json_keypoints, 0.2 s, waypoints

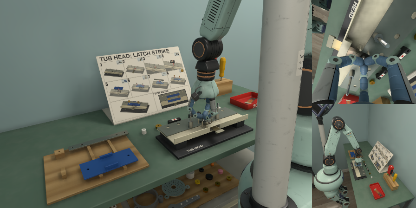R 307 23 62, 0 0 -100, 100 0 0, 3, tips 0 -9 132, 9 5 132, -8 4 132. Base. Camera -234 500 422, 82 -43 -39, -48 -88 -4
{"arm": {"points": [306.2, 22.2, 182.2, 295.2, 22.8, 62.2, 318.2, 22.7, 62.3], "thumb": [0.0, -9.4, 132.2], "index": [8.7, 4.8, 132.3], "middle": [-8.1, 4.4, 132.0]}, "base": [0.0, 0.0, 0.000]}

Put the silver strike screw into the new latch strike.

{"arm": {"points": [306.5, 23.7, 180.6, 296.5, 23.4, 60.5, 317.1, 23.3, 60.6], "thumb": [0.0, -1.4, 126.3], "index": [-1.3, -2.2, 124.2], "middle": [0.0, -1.5, 125.0]}, "base": [-0.1, 0.0, 0.000]}
